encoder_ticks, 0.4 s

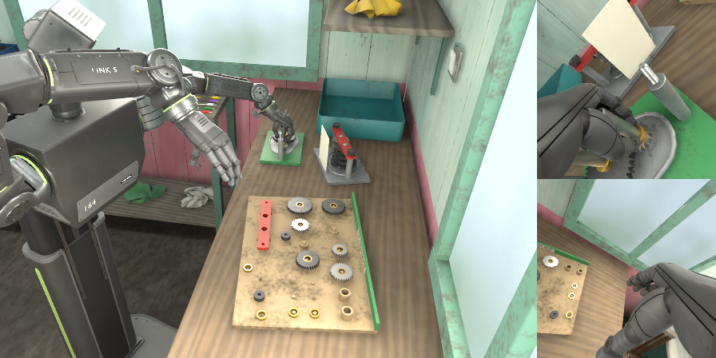R joints 152 17 -113 109 109 -69 83, 424 6 417, 0 0 -100, 100 0 0, 81, tips 13 -10 103, 18 89 104, 3 90 105, -11 90 102, -24 88 86. L joints 105 119 -119 73 111 -40 -38, 228 724 62, 1 0 -100, -94 -33 -1, 11, tips 12 -27 103, 19 -49 104, 5 -50 104, -8 -34 51, -18 -33 46. Torso joints 752. Base. Camera 836 -567 883, -38 73 -57, 89 46 0
3781,2244,759,3286,3293,1263,2991,81,13,-10,103,18,89,104,3,90,105,-11,90,102,-24,88,86,3244,3405,692,2880,3307,1591,1614,11,12,-27,103,19,-49,104,5,-50,104,-8,-34,51,-18,-33,46,752,0,0,2048

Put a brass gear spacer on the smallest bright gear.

3780,2241,760,3282,3294,1262,2990,81,13,-10,103,18,89,104,3,90,105,-11,90,102,-24,88,86,3250,3400,680,2871,3310,1592,1609,0,13,-33,103,19,-50,105,5,-49,104,-8,-36,48,-18,-34,44,752,0,0,2048
